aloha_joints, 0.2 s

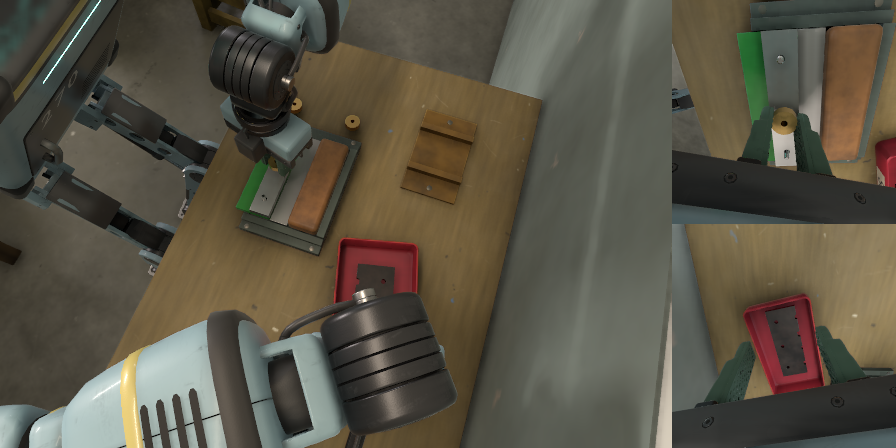R joints 142 34 -102 72 -75 93 -67, 622 -253 159, 0 0 -100, -97 -24 0, 63. L joints 129 13 -94 110 95 -85 169, 405 -8 61, -1 0 -100, 96 -28 -1, 22. Torso joints 312. Base. Camera 597 -279 663, -12 32 -94, 94 33 0
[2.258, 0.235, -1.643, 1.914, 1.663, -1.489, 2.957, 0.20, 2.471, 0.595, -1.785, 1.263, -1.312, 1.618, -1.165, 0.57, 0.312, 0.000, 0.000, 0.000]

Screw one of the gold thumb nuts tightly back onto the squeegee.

[2.251, 0.235, -1.649, 1.915, 1.654, -1.484, 2.958, 0.00, 2.472, 0.595, -1.785, 1.264, -1.312, 1.617, -1.165, 0.57, 0.312, 0.000, 0.000, 0.000]
